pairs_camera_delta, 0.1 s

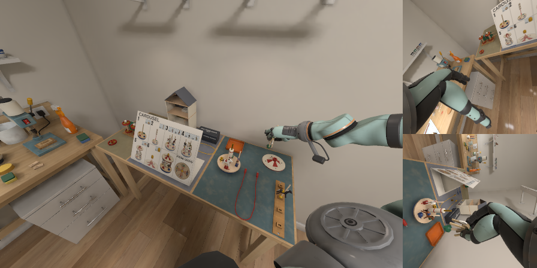R 283 17 536, 9 26 96, -93 -32 18, 6, tips 13 29 104, 18 47 105, 4 48 105. L -549 176 289, -2 78 63, 40 58 -71, 81, tips 13 10 103, 18 -89 104, 3 -90 105. Base. Camera 653, 2 -78 -62

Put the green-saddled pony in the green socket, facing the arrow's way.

R: position x=+0 y=+0 z=+0 grip=-6 thumb thumb_x=+0 thumb_y=+3 thumb_z=-1 index index_x=+0 index_y=-3 index_z=-1 middle middle_x=+0 middle_y=-1 middle_z=+0 | L: position x=+0 y=+0 z=+0 rotation rx=-0.1 ry=+0.0 rz=+0.0 | base forward=+3 left=-23 turn_left=+6.7
